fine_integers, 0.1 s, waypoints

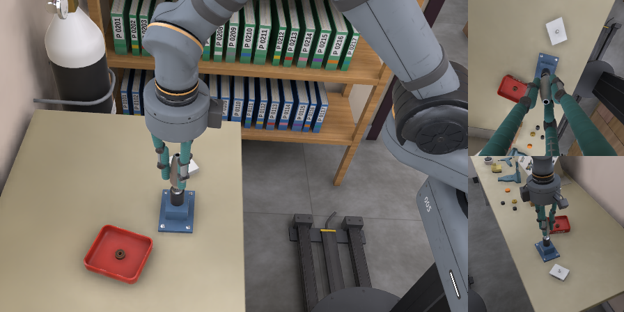R 552 -141 125, 0 0 -100, -55 -84 0, 26. Camera 511 371 781, -7 -65 -76, -100 0 10
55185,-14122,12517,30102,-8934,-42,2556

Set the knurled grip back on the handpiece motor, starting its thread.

55186,-14121,12517,30101,-8943,-52,0
